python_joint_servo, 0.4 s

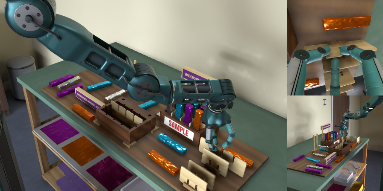R joints 4 45 41 27 -82 80, 631 -25 86, 13 -23 -96, -1 -97 23, 24, tips 0 -20 152, 18 10 152, -18 10 153. Torso joints 766. Base. Camera 141 -757 834, 23 81 -55, 97 -26 2
arm.servo_j([0.079, 0.778, 0.709, 0.479, -1.427, 1.389])
arm.gripper.move(0.024)
arm.move_thumb(0.000, -0.020, 0.152)
arm.move_index(0.018, 0.010, 0.152)
arm.move_middle(-0.018, 0.010, 0.153)
torso.move(0.766)
base.move(0.000, 0.000, 0.000)

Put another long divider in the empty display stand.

arm.servo_j([0.079, 0.787, 0.668, 0.484, -1.396, 1.373])
arm.move_thumb(0.000, -0.020, 0.153)
arm.move_index(0.018, 0.011, 0.152)
arm.move_middle(-0.018, 0.010, 0.152)
